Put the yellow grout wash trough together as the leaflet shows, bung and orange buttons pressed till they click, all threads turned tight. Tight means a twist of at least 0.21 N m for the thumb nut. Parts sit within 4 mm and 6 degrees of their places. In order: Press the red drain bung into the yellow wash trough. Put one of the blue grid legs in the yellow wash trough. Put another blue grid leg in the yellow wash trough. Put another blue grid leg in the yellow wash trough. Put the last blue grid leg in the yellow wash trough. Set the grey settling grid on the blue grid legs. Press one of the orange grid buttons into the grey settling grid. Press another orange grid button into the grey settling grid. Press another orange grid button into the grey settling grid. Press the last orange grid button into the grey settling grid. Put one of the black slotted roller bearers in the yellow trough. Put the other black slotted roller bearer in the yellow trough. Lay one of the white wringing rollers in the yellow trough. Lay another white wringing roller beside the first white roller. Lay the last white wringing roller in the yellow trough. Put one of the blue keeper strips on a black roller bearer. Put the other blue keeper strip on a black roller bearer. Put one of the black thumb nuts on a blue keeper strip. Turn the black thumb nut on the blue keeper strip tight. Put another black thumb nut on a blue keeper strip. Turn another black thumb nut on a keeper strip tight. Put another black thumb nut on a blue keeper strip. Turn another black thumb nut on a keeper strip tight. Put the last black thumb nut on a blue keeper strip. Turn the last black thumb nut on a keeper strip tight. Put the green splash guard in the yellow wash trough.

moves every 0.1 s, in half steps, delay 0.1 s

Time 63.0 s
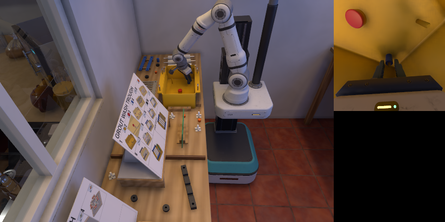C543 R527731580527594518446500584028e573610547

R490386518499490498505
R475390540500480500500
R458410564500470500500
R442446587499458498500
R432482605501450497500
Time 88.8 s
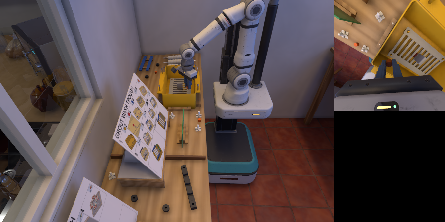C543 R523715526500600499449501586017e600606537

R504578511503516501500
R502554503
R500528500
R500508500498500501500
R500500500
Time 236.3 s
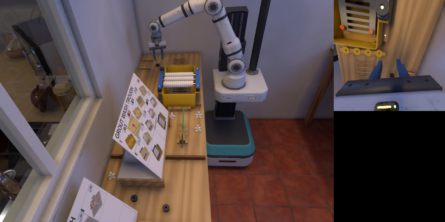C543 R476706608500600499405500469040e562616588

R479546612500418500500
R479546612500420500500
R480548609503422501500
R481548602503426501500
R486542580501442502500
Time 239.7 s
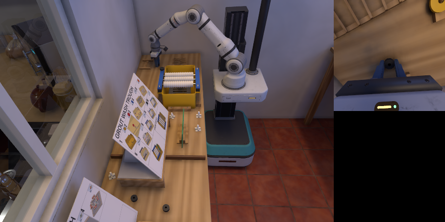C543 R470743645500600499467499406028e541635610

R505394497500496500500
R508384493500492500500
R517388485500484500500
R527406475500474500500
R539440463500460500500
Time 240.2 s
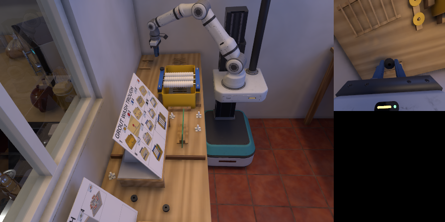C543 R472717644500600500473499404028e551626605

R551470452499446498500
R567484436499430498500
R578486424500416500500
R586484417500410500500
R586484417499410498500
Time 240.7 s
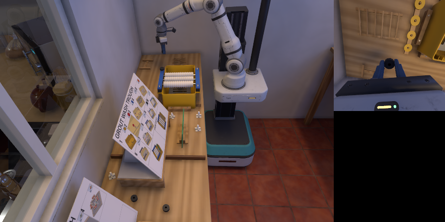C543 R487708629500600500529500404028e567614594

R583486417499408498500
R581486413497408499500
R578484411497408499500
R569484409499408498500
R563484405499408498500
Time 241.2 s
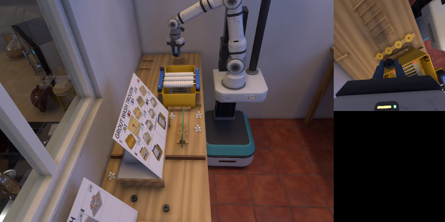C543 R512703604499600500594501467028e596606580

R558484401499408498500
R552484398497408499500
R545484395497408499500
R540484393497408499500
R535484389499408498500
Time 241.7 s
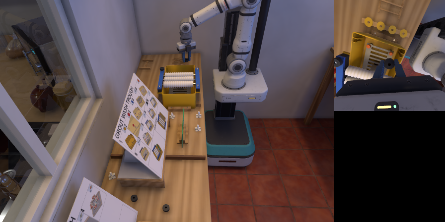C543 R525699579500600500591500542028e612606577

R530484385499408498500
R525484384497408499500
R522482383497408499500
R521482381497408499500
R519484382497410499500
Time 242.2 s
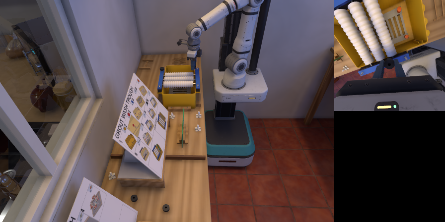C543 R534695549499600501527499596028e616606582

R519488389497416499500
R514498409497432499500
R509510432499452498500
R504524463499474498500
R501530486
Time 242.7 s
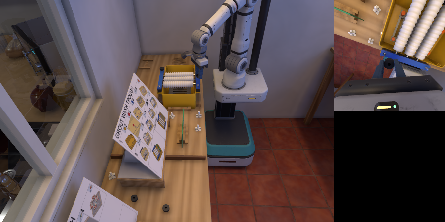C543 R539694524499600500460500592028e607606580

R499522498
R500508500
hold
hold
hold
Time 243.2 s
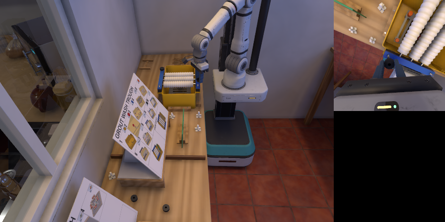C543 R539698522500600500457500590028e605606578

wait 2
R492508493
R486516487498502501500
R489516490498516501500
R496510498498530501500
R501508502500536500500
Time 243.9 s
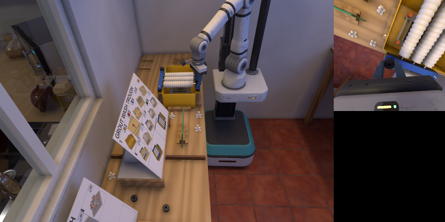C543 R537701520499600499467501594028e603606576

R500506500500536500500
R500506500501536502500
R500506500501538502500
R499510498500538500500
R500510500500534500500
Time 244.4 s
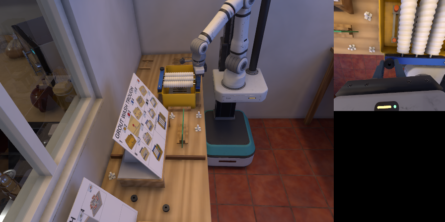C543 R537703520499600499498500600028e602606576

R500508500500522500500
hold
R499502498
hold
R499502498500506500500
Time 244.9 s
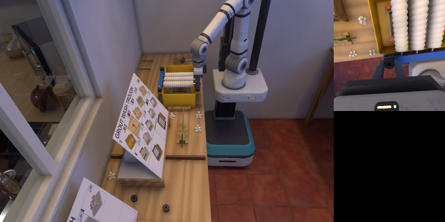C543 R537704520499600500511501599028e602606575

R499502498500544500500
R499502498498584501500
R499502498498602501500
R499502498498608501500
R499502498498608501500
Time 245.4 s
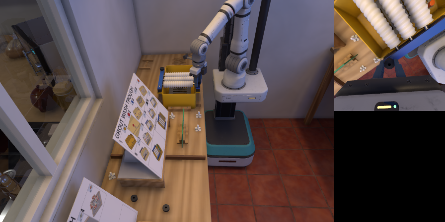C543 R537704520499600500566501575028e602606575

R499502498498608501500
R499502498498608501500
R499502498498608501500
R499502498499608503500
R499502498499608503500
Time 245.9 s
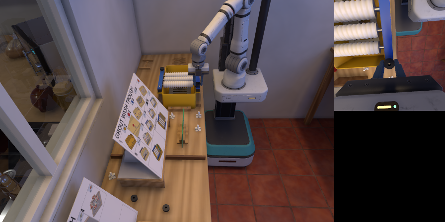C543 R537704520500600500599500484028e602606575

R499502498499608503500
R499500498499608503500
R499500498499608503500
R499500498498608501500
R499500498498608501500
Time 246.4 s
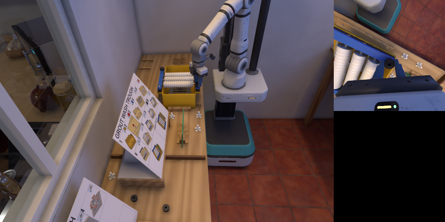C543 R537704520499600500540500408028e602606575

R499500498498608501500
R499500498498608501500
R499500498498608501500
R499500498498608501500
R499500498498608501500
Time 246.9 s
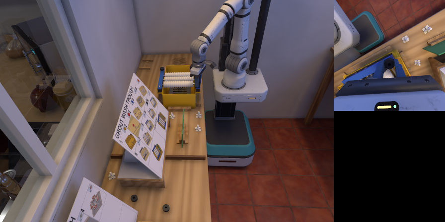C543 R537704520500600500436500423028e602606575

R499500498499608503500
R499500498499608503500
R499500498498608504500
R499500498498608504500
R499500498499608503500
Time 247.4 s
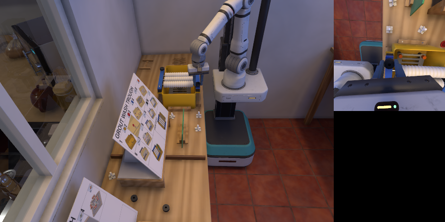C543 R537704520499600499401500513028e602606575

R499500498499602503500
R499500498499564503500
R499500498501524502510
R499500498501504502507
hold
